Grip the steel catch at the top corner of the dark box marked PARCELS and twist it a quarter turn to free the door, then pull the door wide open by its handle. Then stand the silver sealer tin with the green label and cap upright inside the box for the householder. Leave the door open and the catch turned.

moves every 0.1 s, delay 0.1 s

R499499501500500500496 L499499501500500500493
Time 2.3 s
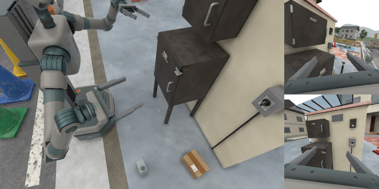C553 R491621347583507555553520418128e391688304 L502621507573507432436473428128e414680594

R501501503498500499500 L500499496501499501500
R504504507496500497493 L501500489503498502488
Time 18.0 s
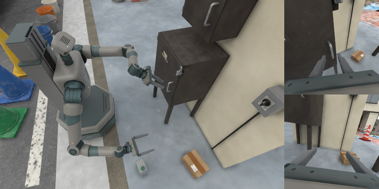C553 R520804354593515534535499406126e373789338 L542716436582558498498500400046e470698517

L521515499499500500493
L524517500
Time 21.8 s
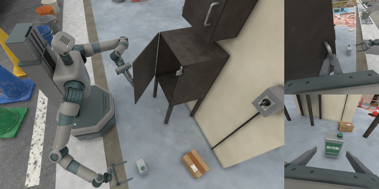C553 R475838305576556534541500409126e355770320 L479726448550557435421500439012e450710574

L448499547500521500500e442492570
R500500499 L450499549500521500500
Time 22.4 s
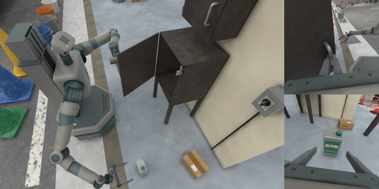C553 R476839304575557534541500409126e356769320 L457726468525557422405500469012e426708599

L466500560500520500500
L469500562500520500500
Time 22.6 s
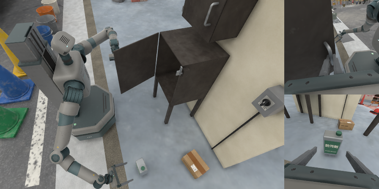C553 R475839304575557534541500409126e356769320 L450726479514557419401500483012e409708610

L472500564500520500500
L475500565500520500500
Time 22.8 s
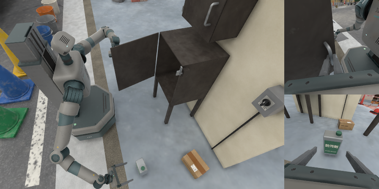C553 R475839304575557534541500409126e356769320 L446726486507557418400500491012e404709612

L479500566500520500500
L482500566500520500500
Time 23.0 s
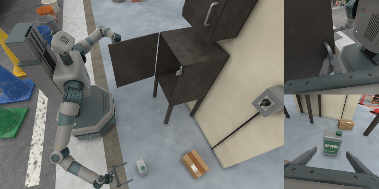C553 R476839304575557534541500409126e356769320 L441726499495557418400500506012e391710616

L486500563501519500500
L489500557501518500500
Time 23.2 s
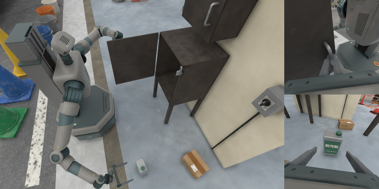C553 R476839304575557534541500409126e356769320 L438726509486557419401500517012e386710617

L493500547501515500500
L495500536501511500500e497496501
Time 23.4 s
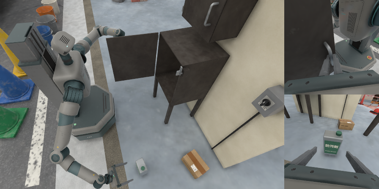C553 R476839304575557534541500409126e356769320 L437726517479557420403500525012e385710618

L497500523501507500500
L498500512501503500516
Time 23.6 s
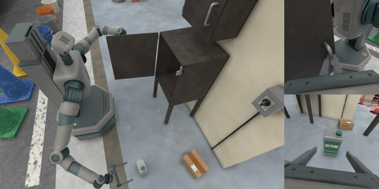C553 R476839304575557534541500409126e356769319 L437726522475557421405500530012e384709618

hold
hold
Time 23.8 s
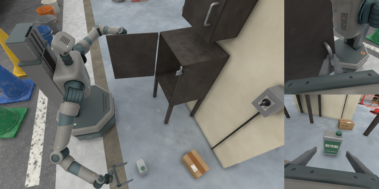C553 R475839304575557534541500409126e356769319 L436726523474557422405499531028e384709618

hold
L500499501
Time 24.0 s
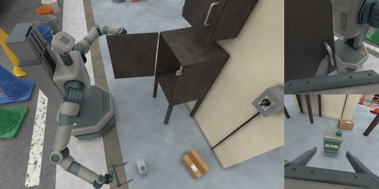C553 R475839304575557534541500409126e356769319 L436726523474557422405499531028e384709618

L501497503
L502494507500500500504
L503490512
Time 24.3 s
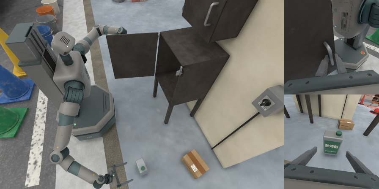C553 R475839304575557534541500409126e356769319 L437725523474557422405499531028e384709618

L505486517500500500508
L507482523
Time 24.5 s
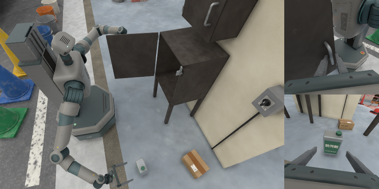C553 R475839304575557534541500409126e356769319 L437724525474557422405499531038e384708618

L509478528500500499507
L509477530
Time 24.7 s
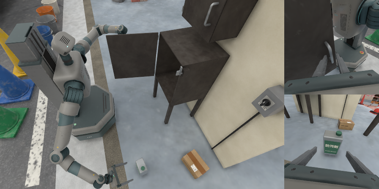C553 R475839304575557534541500409126e356769319 L438721528474557422405499531045e384707618

L509478529500501500505
L508481526
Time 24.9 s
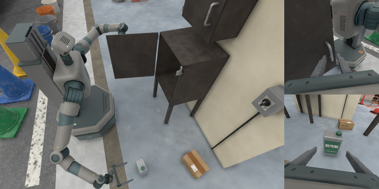C553 R475839304575557534541500409126e356769319 L440718533475557422405500531050e384707618

L506484521
L504489514500500500500
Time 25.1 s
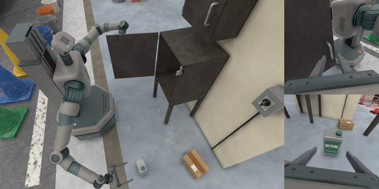C553 R475839304575557534541500409126e356769319 L441715537474557422405499531050e385706618

hold
hold
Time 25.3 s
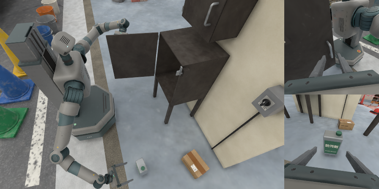C553 R476839304575557534541500409126e356769319 L442713540474557422405499531050e385706618

hold
hold
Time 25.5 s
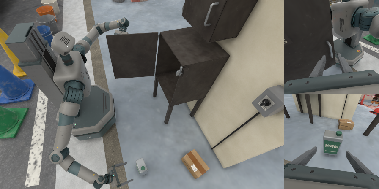C553 R476839304575557534541500409126e356769319 L442713540474557422405499531050e385706618

hold
hold
R501500500
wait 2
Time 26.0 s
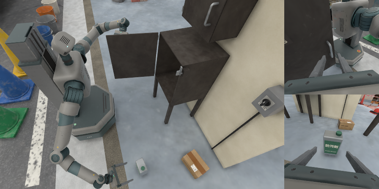C553 R476839304575557534541500409126e356769319 L442713540474557422405499531050e385706618

hold
hold
R507503503
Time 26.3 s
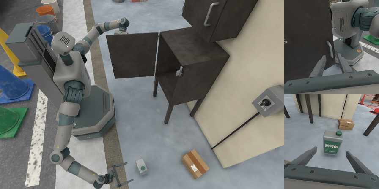C553 R476839304575557534541500409126e356769319 L442713540474557422405499531050e385706618

R516507507
R528513513
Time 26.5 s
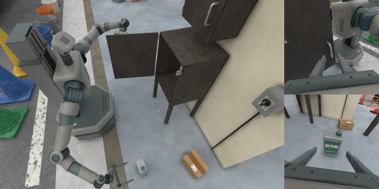C553 R477840305575557534541500409126e358770319 L442713540474557422405499531050e385706618

R537518517 L500499499
R543521519e539518508
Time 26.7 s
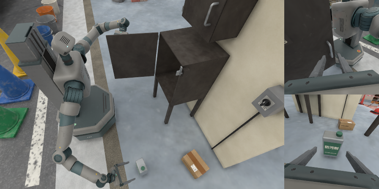C553 R483842307575557534541500409126e362772320 L442713540474557422405499531050e385706618

R546522520e543519510
R545521519e542518511
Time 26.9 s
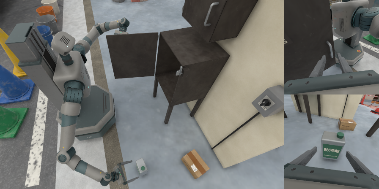C553 R488845309575557534541500409126e365774321 L442713540474557422405499531050e385706618

R541519518e539516511 L499500500
R535516516
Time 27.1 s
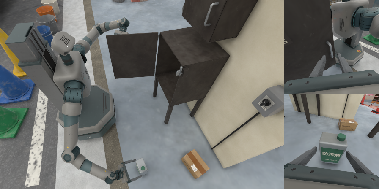C553 R496849313575557534541500409126e375778323 L442713540474557422405499531050e385706618

R529513513
R522510510
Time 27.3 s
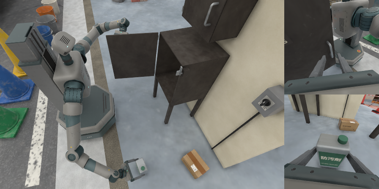C553 R500851315575557534541500409126e378779324 L442713540474557422405499531050e385706618

R516508507
hold
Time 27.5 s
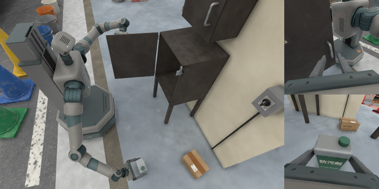C553 R505853317575557534541500409126e383781326 L442713540474557422405499531050e385706618

R505502502
hold
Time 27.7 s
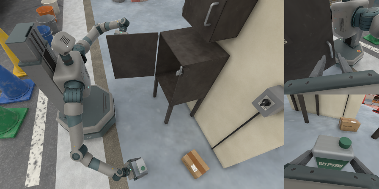C553 R505854317575557534541500409126e384781326 L442713540474557422405499531050e385706618

R501499501500500500460
R500499500500500500460
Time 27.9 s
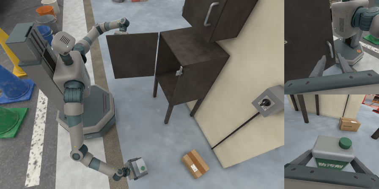C553 R506854317575557534541500409120e385781326 L442713540474557422405499531050e385706618

R499499500500500500460
R499499500500500500490
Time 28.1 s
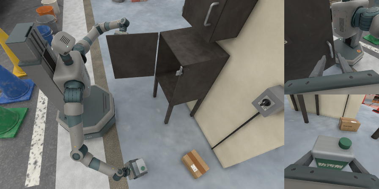C553 R506854317575557534541500409110e385781326 L442713540474557422405499531050e385706618

R499499500500500500490
R499499500500500500490
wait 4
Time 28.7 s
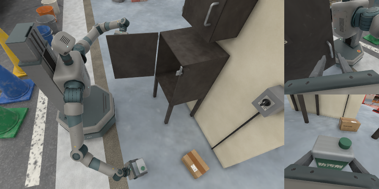C553 R506854317575557534541500409110e385781326 L442713540474557422405499531050e385706618

R500495501
R500489501
R501481504
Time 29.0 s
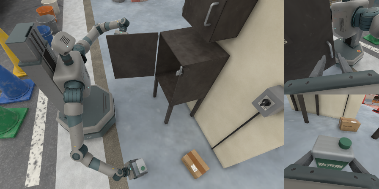C553 R505854318575557534541500409110e384781326 L442713540474557422405499531050e385706618

R503470508
R505459515
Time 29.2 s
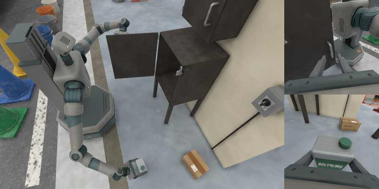C553 R506851318574558534541501409110e383780324 L443713540474557422405499531050e385706618

R505452524
R507447535500499499500e485477479
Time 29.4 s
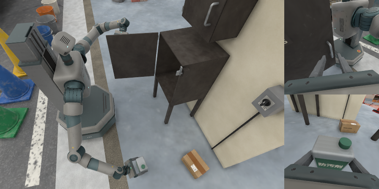C553 R506847320574558533541500409110e381778323 L442713540474557422405499531050e385706618

R509444542
R510443548500498499500
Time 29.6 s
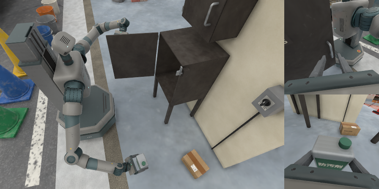C553 R508837327574558533541500409110e378772318 L442713540474557422405499531050e385705618

R510443551
R510442553501498499500e504487488
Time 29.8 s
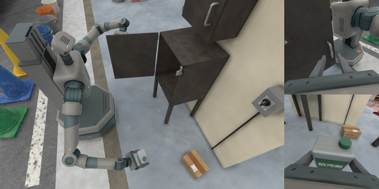C553 R510829335574558534542499409110e377768314 L442713540474557422405499531050e385705618

R510443554501498499500e507497496
R511443554501498499500e511505503
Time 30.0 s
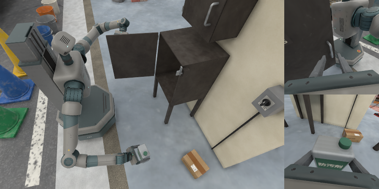C553 R511821343573558535543500410110e378767313 L442713540474557422405499531050e385705618

R512444554e515510507
R512446555501498499500e520513511
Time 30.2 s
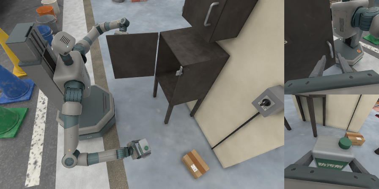C553 R513813352573558535543500410110e380769314 L442713540474557422405499531050e385705618

R512449557e525516514
R512452560501498499500e531517517
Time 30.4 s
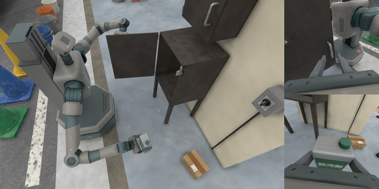C553 R515805360573558536544500410110e383771316 L442713540474557422405499531050e385705618

R513455562500498498500e536518519
R513457563500497498500
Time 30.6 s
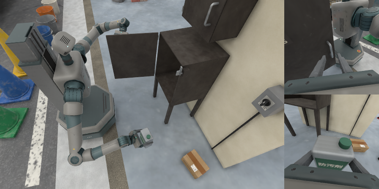C553 R516800368573558536545500411110e386773317 L442713540474557422405499531050e385705618

R513458564
R513458564501497499500
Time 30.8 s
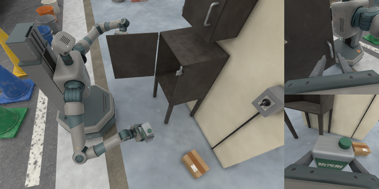C553 R519793380572558537546499411110e395777322 L442713540474557422405499531050e385705618

R513458564
R513458564501497499500
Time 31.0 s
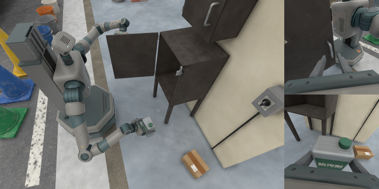C553 R521787390572558538547500412110e403780327 L442713540474557422405499531050e385705618

R512458564
R512458564500497499500
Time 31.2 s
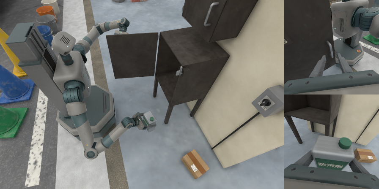C553 R523781400572558539548500412110e412782333 L442713540474557422405499531050e385705618

R512458565
R513458564501497500500
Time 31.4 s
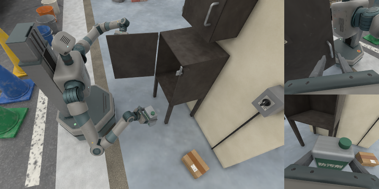C553 R525776410571558540549499413110e422783339 L442713540474557422405499531050e385705618

R513458564
R513458564501497499500
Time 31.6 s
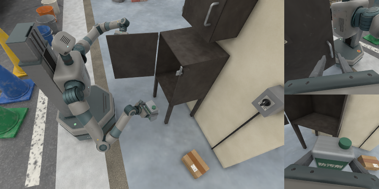C553 R528770420571558541550500413110e431783347 L442713540474557422405499531050e385705618

R513459564
R513458564500497499500
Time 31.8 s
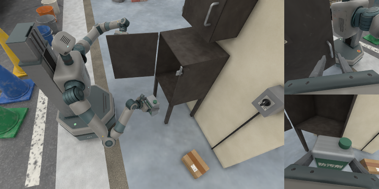C553 R530764430570558541551500414110e440782356 L442713540474557422405499531050e385705618

R512459563
R511461559501497500500
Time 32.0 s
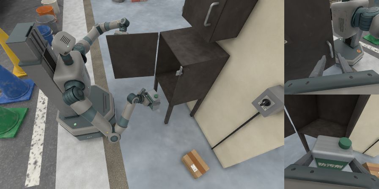C553 R532758440570558542552499415110e449779365 L442713540474557422405499531050e385705618

R509464554
R508470544501498499500e528486543
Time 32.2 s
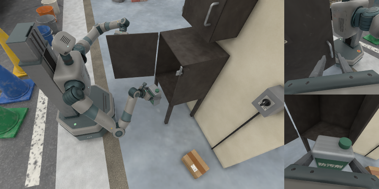C553 R534753449569558543553500415110e456776373 L442713540474557422405499531050e385705618

R506475534
R503483521
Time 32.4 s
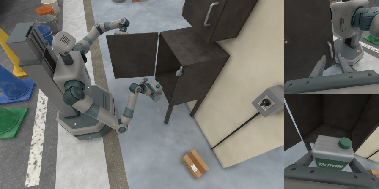C553 R535749456569558544554500416110e459774379 L442713540474557422405499531050e385705618

hold
hold
